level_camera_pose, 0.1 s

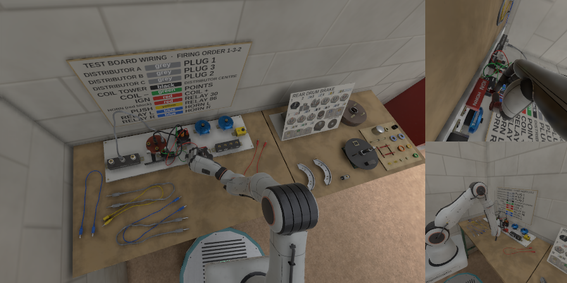R 18 912 401, -20 30 93, -98 -5 -19, 0, tips 24 53 154, 26 78 157, 9 64 88, -15 61 79, -31 60 72. Base. Camera 989, 10 89 44, 99 -11 0
R505728350480530593402495481000t500500500i500500500m500500500r500500500l500500500 B500500500

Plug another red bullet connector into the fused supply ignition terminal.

R505730350480530593402495481000t503515492i503486492m500501500l501500500
